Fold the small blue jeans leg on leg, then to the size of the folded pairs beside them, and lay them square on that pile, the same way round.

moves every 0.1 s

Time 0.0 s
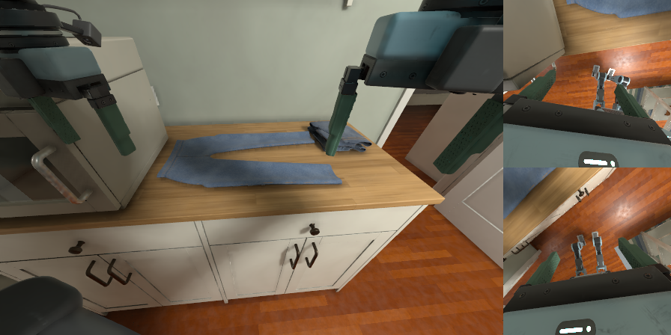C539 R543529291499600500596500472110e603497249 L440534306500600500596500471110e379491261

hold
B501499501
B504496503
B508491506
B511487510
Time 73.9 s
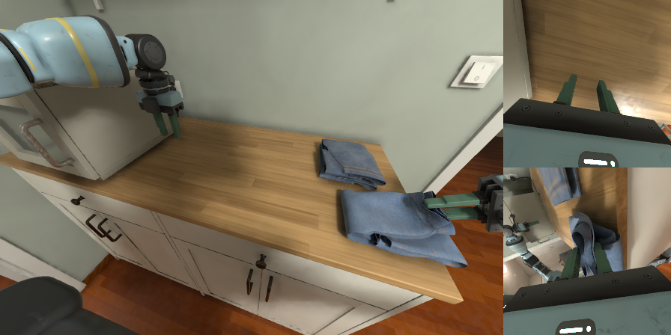C539 R601577308418550527548586485026e639551217 L440561368500600500595500469039e405509299

R501498500
R501497499
R502496499500500502500
R503497499501499503500
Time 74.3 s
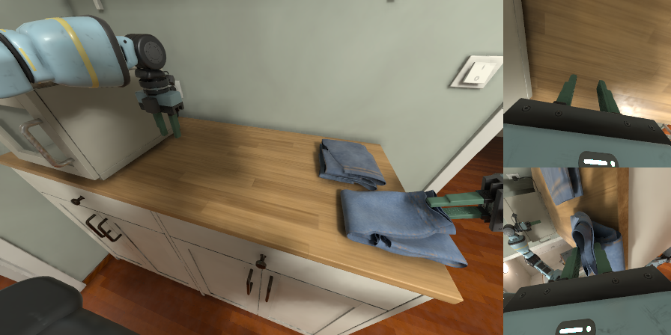C539 R602576308417549527546587485026e639551217 L440561368500600500595500469039e405509299

R505497499501499503500
R506497497501500502500
R509496496501500503500
R510497496501500503500
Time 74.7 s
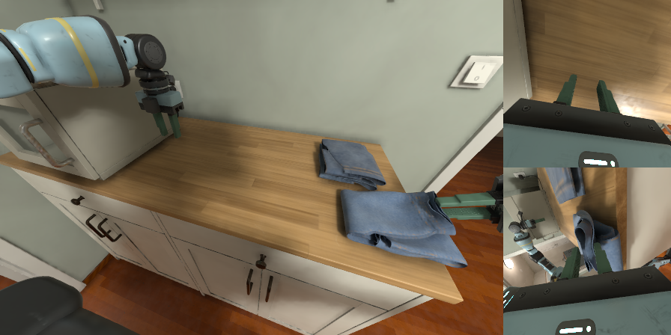C539 R605574307415545527543589487026e639551217 L440561368500600500595500469039e405509299

R511497496501500503500
R511497496500500503500e499508498
R511498496500500503500e498512498
R510499496501500503500e498513498
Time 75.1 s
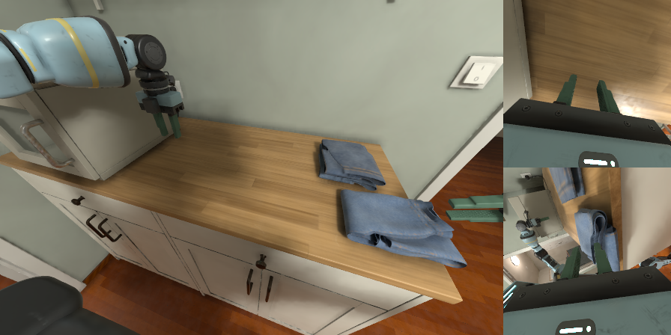C539 R610573305413541528539591487026e639555216 L440562368500600500595500469039e405509299

R509499496502500504500e498514500
R509500496502500506500e497517501
R509500496502500507500e496519501
R509501495502500507500e495520501
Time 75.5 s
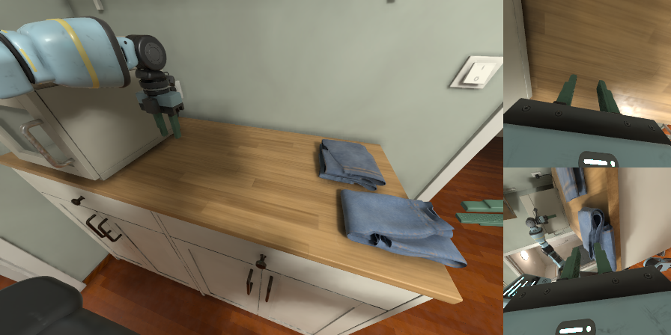C539 R614573303410533529531595490026e637561216 L440562368500600500595500469039e405509299

R509502495502500507500e494519501
R509503494502500507500e494519502
R509504494503500507500e494519502
R509505494503500507500e493519503
